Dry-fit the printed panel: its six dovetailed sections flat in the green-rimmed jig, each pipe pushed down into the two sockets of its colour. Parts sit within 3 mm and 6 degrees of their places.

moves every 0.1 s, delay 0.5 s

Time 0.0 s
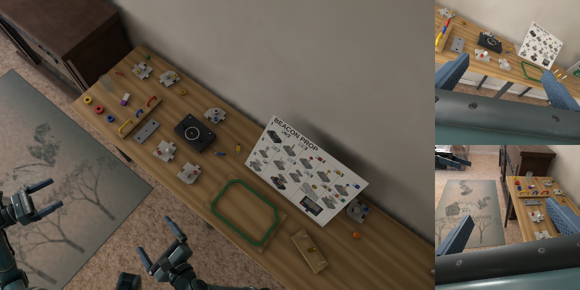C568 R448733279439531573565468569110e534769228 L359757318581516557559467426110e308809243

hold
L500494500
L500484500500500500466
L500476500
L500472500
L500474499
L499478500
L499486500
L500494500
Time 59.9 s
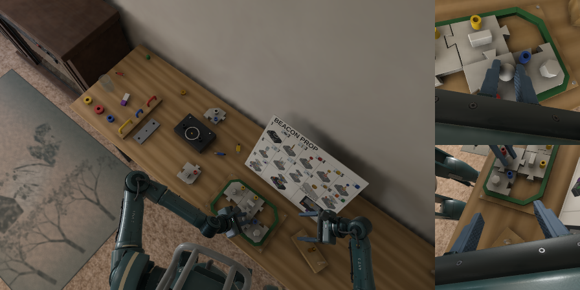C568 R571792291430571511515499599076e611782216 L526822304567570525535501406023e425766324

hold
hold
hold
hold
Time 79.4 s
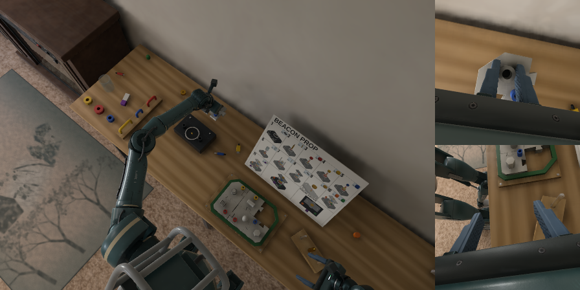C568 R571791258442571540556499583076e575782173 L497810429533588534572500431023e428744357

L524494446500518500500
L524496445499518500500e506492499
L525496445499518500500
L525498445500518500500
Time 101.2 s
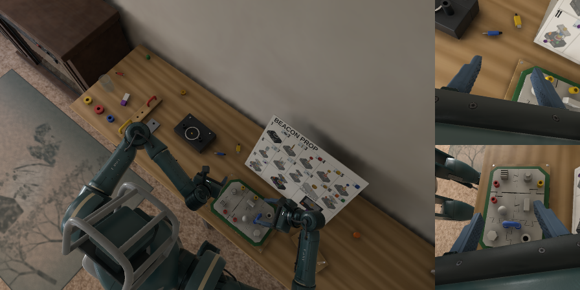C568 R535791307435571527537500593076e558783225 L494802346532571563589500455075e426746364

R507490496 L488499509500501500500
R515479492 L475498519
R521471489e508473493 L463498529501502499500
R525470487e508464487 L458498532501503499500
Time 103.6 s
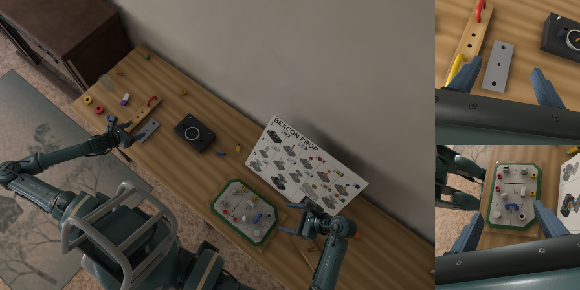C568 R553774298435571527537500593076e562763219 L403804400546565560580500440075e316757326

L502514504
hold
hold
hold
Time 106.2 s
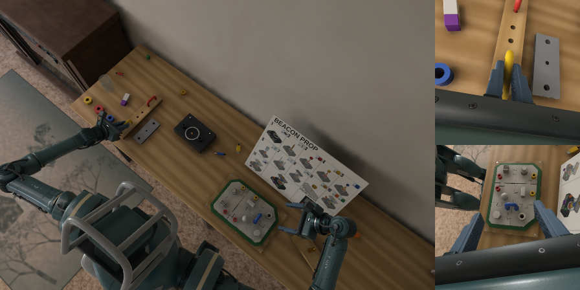C568 R553774298435571527537500593076e562763219 L390821413549564559577500437011e317756329

L501476499
L504469496500503500500
L511469493500507500500
L526476484500512500500
L541486475501514500500
L549493470501515501500
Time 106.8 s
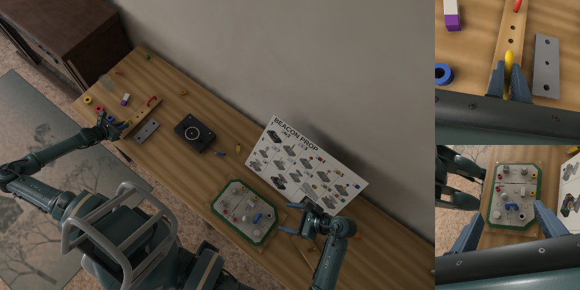C568 R553774298435571527537500593076e562763219 L390818413549564559577500437011e316756327

L550495469500516500500
L550496468500517500500
L549496468501516500500
L550495468501516500500
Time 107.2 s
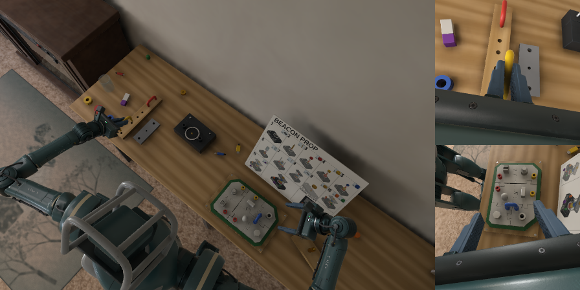C568 R553774298435571527537500593076e562763219 L397806408555564553569500428011e316756327

L549496469500516500500e520493531
Re500497498 L548497469500516500500e524490533
L548497468500515500500
L548497469501515500500
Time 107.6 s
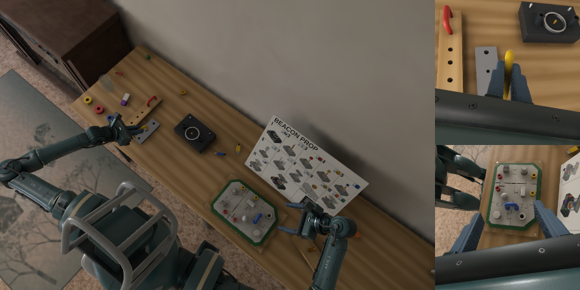C568 R553774298435571527537500593076e562763219 L418804395566564540551501414011e320754336

L549498468501516500500
L548499469500516500500e540493532
L547499469500516500500e544492530
L547499469501516500500e547492527
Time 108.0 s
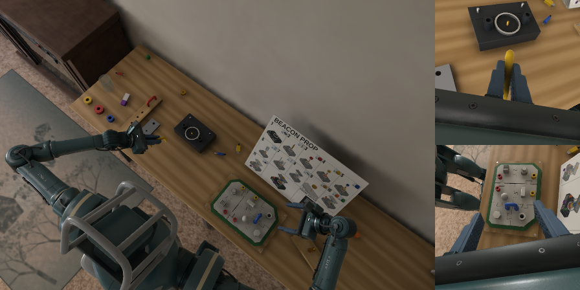C568 R553774298435571527537500593076e562763219 L439803381573564524530502405011e330750349

L548499467501516500500e551493525
L548500468500515500500e554494521
L547500469500515500500e555495516
L546502469500516500500e555498512
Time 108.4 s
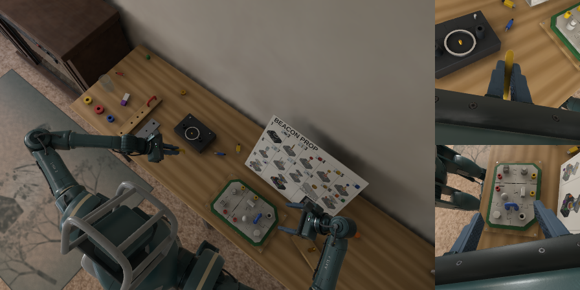C568 R553774298435571527537500593076e562763219 L460802368576564507507502400011e347747363

L547502468500516499500e556501508
L547502468500516499500
L547502468501516500500
L546501469501516500500
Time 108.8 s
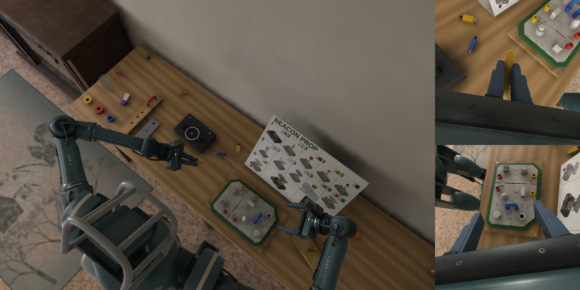C568 R553774298435571527537500593076e562763219 L480802354576564490485502401011e370745372

L545502469500516499500
L544504469500515499500
L540506472500514499500
L526511482500510500500
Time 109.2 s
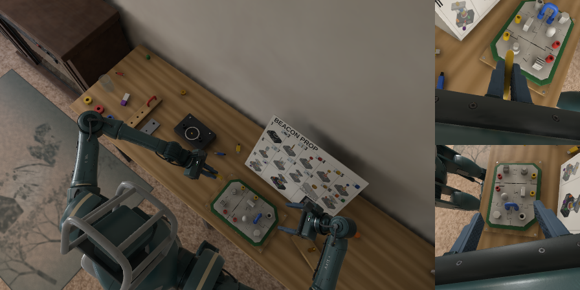C568 R553774298435571527537500593076e562762219 L500803341572564473462503408011e393747374

L511516492500506500500
L502512499
hold
hold
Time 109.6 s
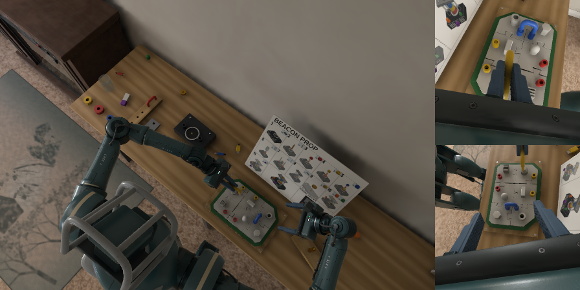C568 R553774298435571527537500593076e562762219 L519804328564564458442504418011e414757369

hold
L507500505
L515500509500500499500
L518500510
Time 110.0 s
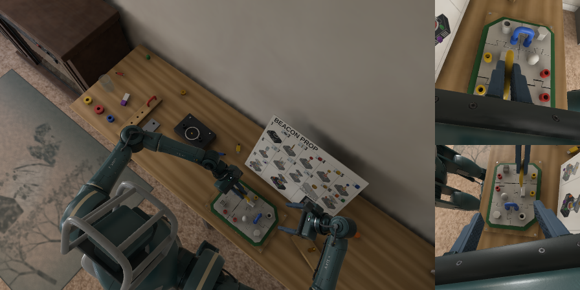C568 R553774298435571527537500593076e562762219 L524809324561564453436504423011e418762367

L517501510500499499500
L513503508
L508506505
L503507502
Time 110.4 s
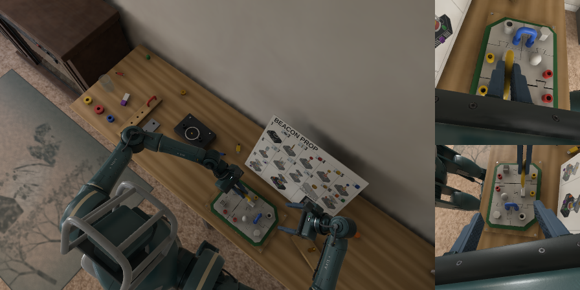C568 R553774298435571527537500593076e562762219 L526809326561564453436504423011e420763366

L501507501
L500507500
L500507500
L500506500
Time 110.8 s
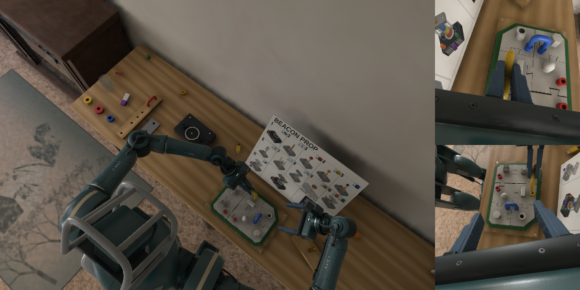C568 R553774298435571527537500593076e562762219 L532811329562563453437504423011e424766364

L500506500
hold
hold
hold
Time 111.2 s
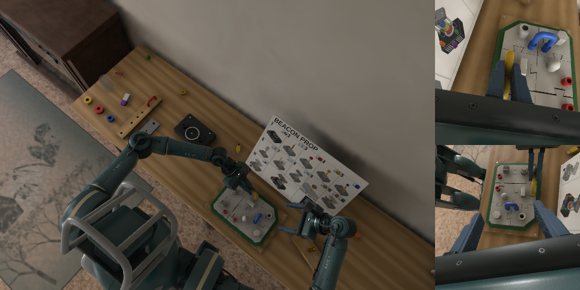C568 R553774298435571527537500593076e562762219 L532813329562563453437505423011e424768363

L501506499
L501509499
L500511500
L500511500
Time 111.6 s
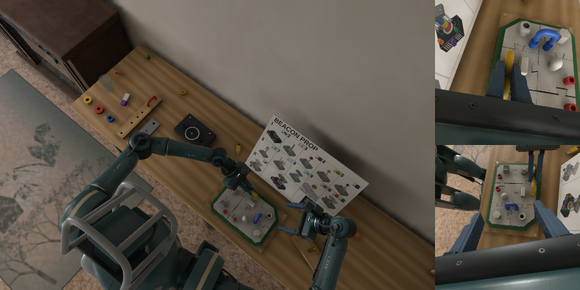C568 R553774298435571527537500593076e562762219 L532814329562563453437505422011e424768363

L500512500
L500513499
hold
hold
L500510499
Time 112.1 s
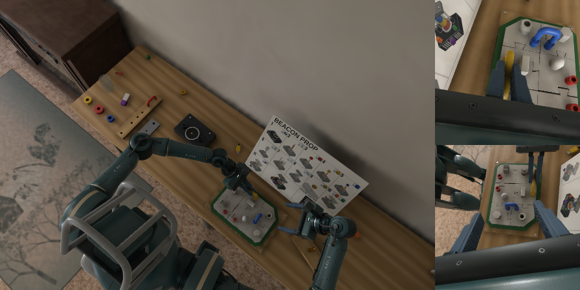C568 R553774298435571527537500593076e562762219 L532816329562563454437505423011e424769363

L500507499
L500504499
L500502499500500501515
L500501499
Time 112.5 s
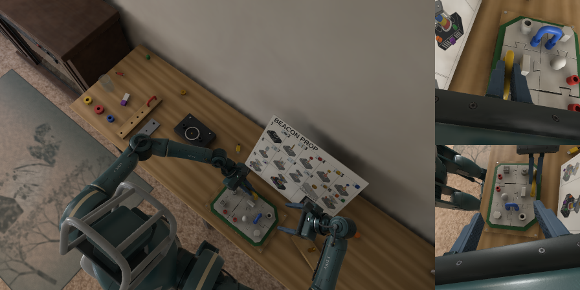C568 R553774298435571527537499593076e562762219 L532816329563563454437505422011e424770363

hold
hold
hold
hold
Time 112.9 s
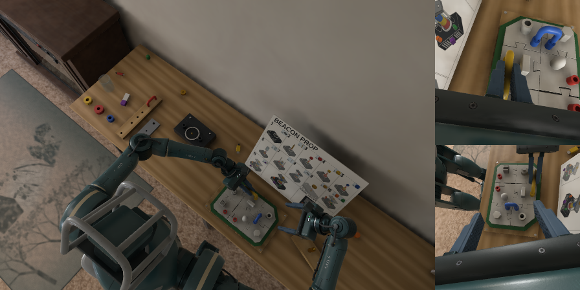C568 R553774298435571527537500593076e562762219 L532816329563563453437505422011e424770363

L497489502
L494478505500500500540
L489471511500496501540
L483474516500492501540
L473482526500488501539e467474517
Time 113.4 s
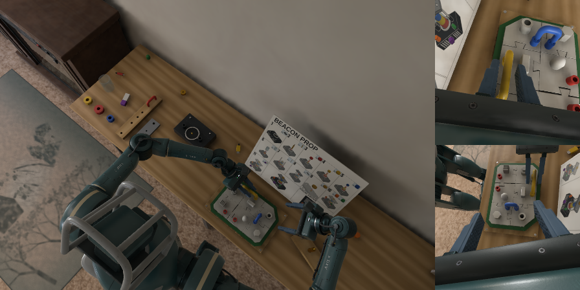C568 R553774298435571527537500593076e562762219 L532817329562563453437505422026e424770363

Re500502501 L464491535500486501500e456476518
L460496540500485501500e452479515
L460499539500485501500
L460498539500484501500
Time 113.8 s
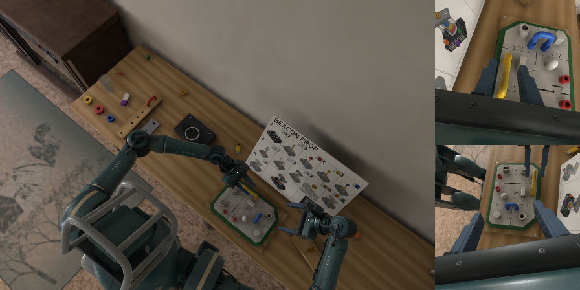C568 R553774298435571527537500593076e562762219 L529808332563564456440504420041e419762367

L460498539500484501500
L460498540500484501500
L459499540500485501500
L459499539499485501500e458488495
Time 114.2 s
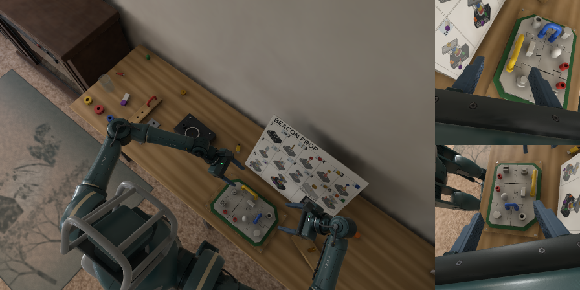C568 R553774298435571527537500593076e562763219 L514804347570564470457504410076e400753373

L459500539499484501500e460489493
L459499540500484501500
L458500540500485502500
L458501540499484502500
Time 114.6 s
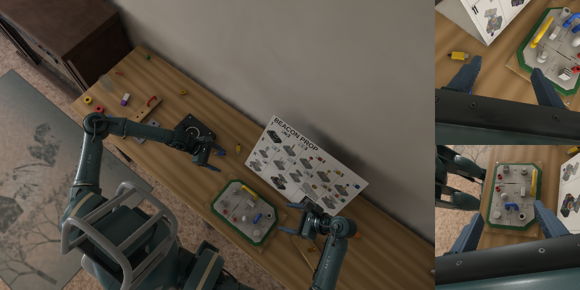C568 R553774298435571527537500593076e562763219 L497803363575565486479503402076e381747374

L458501540499484501500
L458501539500485501500
L457502540500484501500e472501487
L458502539499484501500e477500488
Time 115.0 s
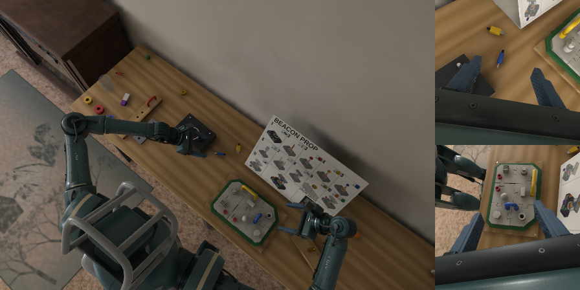C568 R553774298435571527537500593076e562763219 L480803380575566503502503400076e365745370

L458503539499484501500e481500489
L458503540499484501500
L458503540500485501500
L457503540499485501500
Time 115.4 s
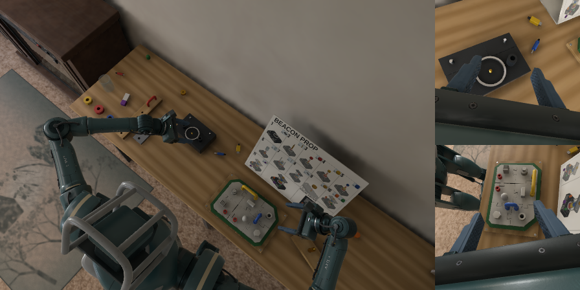C568 R553774298435571527537500593076e562763219 L462803397571568519524502403076e352746365

L457504538499484500500
L457503539499484500500
L458504538499485501500e495499496
L460506538499485501500
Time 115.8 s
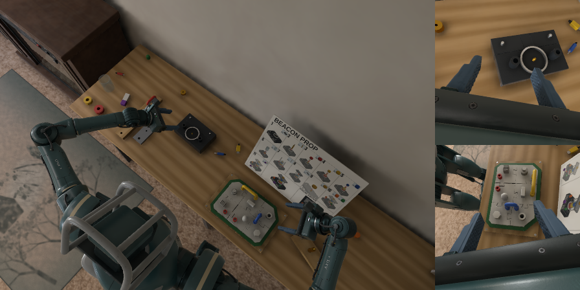C568 R553774298435571527537500593076e562763219 L444804414564569534546501411076e344746360

L465509534500486500500
L480515524500489500500
L495518513500494500500
L502513505
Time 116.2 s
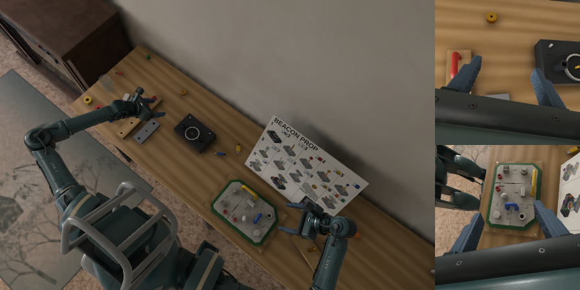C568 R553774298435571527537500593076e562763219 L426806430555570546564500423076e340748358

hold
hold
hold
hold
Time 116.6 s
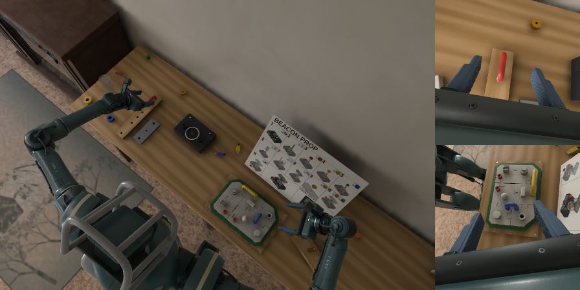C568 R553774298435571527537500593076e562763219 L414811442546570554577499436076e342749359

hold
L502503502500500501460
L503506504500500501460
L504508505500500500460
L504508504500500500466
L504508504
